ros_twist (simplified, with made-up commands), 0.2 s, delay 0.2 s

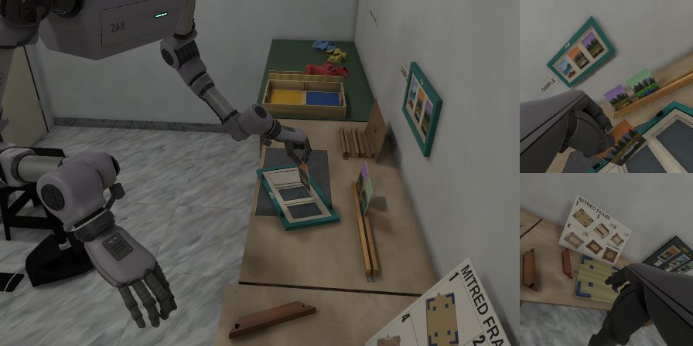R 311 -309 272, 0 0 -100, 100 0 0, 96, tips 15 -12 123, 26 105 124, 5 106 125, -16 106 122, -40 102 103. L 242 467 135, 20 19 -96, -72 -64 -28, 0, tips 15 -39 124, 21 -54 125, 5 -52 125, -12 -43 56, -28 -40 51. Base. Camera 758 -657 849, -44 73 -53, 86 52 0

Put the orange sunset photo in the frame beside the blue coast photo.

right_twist: {linear: {x: 0.000, y: 0.000, z: 0.000}, angular: {x: 0.00, y: 0.00, z: 0.00}}
right_gripper: {position: 0.096}
right_thumb: {thumb_x: 0.000, thumb_y: 0.000, thumb_z: 0.000}
right_index: {index_x: 0.000, index_y: 0.000, index_z: 0.000}
right_middle: {middle_x: 0.000, middle_y: 0.000, middle_z: 0.000}
right_ring: {ring_x: 0.000, ring_y: 0.000, ring_z: 0.000}
right_little: {little_x: 0.000, little_y: 0.000, little_z: 0.000}
left_twist: {linear: {x: 0.005, y: 0.013, z: -0.031}, angular: {x: -0.06, y: -0.07, z: -0.09}}
left_gripper: {position: 0.000}
left_thumb: {thumb_x: 0.000, thumb_y: 0.000, thumb_z: 0.000}
left_index: {index_x: 0.000, index_y: 0.000, index_z: 0.000}
left_middle: {middle_x: 0.000, middle_y: 0.000, middle_z: 0.000}
left_ring: {ring_x: 0.000, ring_y: 0.000, ring_z: 0.000}
left_little: {little_x: 0.000, little_y: 0.000, little_z: 0.000}
cmd_vel: {linear: {x: 0.000, y: 0.000}, angular: {z: 0.00}}
